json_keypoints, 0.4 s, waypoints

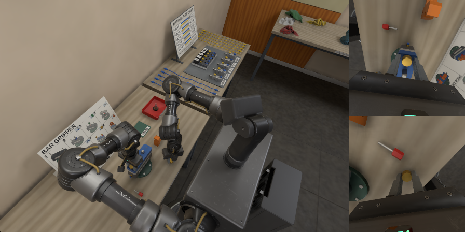R 318 -137 816, 0 0 -100, -68 -73 0, 25. L 445 56 932, 0 0 -100, 100 -2 0, 34. Base. Camera 103 384 1886, 27 -59 -76, -86 -50 9
{"right": {"points": [317.9, -137.2, 935.6, 332.9, -120.6, 815.6, 302.5, -153.5, 815.6]}, "left": {"points": [445.0, 55.7, 1052.4, 471.9, 55.3, 932.3, 417.8, 56.1, 932.4]}, "base": [0.0, 0.0, 0.000]}

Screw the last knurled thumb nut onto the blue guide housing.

{"right": {"points": [316.9, -137.3, 936.1, 330.6, -122.8, 816.2, 303.8, -151.0, 816.0]}, "left": {"points": [443.7, 55.0, 1052.7, 454.8, 67.8, 932.7, 432.6, 42.0, 932.7]}}
